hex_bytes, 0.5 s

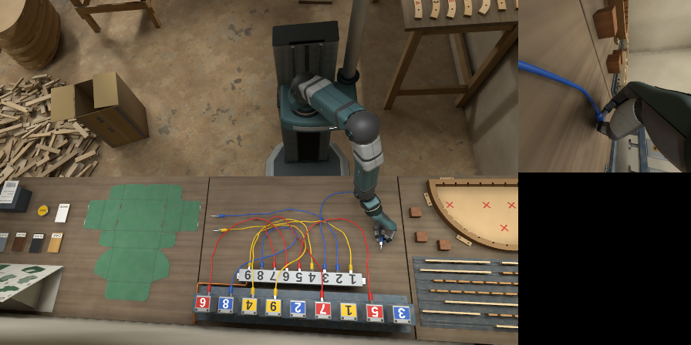R 308 1377 237, -19 75 -63, 93 -8 -37, 0, tips 13 38 122, 16 61 124, 6 43 69. Base. Camera 1388, -13 92 37, 99 14 0

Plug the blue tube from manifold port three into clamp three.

79C801796800800800FCD7D677D8217E589D82B801801822800800800
